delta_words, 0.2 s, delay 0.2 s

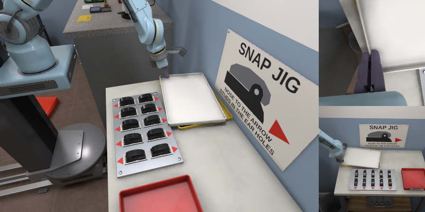R 23 407 643, 31 95 3, 9 0 -100, 2. Camera 442, -1 68 74, 100 2 0

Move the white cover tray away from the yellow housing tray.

R up 10 tipaway 0 close 2
